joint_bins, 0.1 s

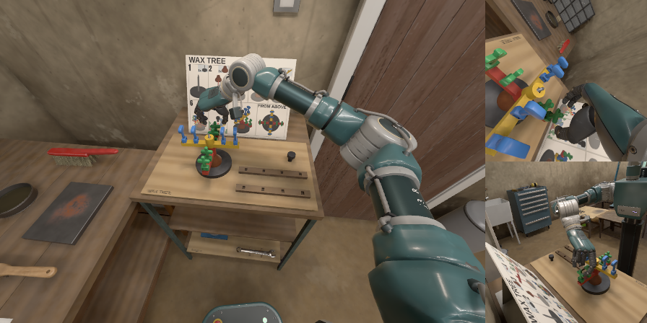R joints 83 25 -72 81 84 -60 -34, 647 48 1008, 35 -1 -94, 16 99 5, 48, tips 15 15 124, 23 78 125, 6 79 125, -10 40 66, -22 39 60. Torso joints 656. Camera 133 -8 1375, 66 -5 -75, -8 -100 0

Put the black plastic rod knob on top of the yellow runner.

126 127 128 127 127 130 126 128 128 128 128 128 128 128 128 128 128 128 128 128 128 128 128 128
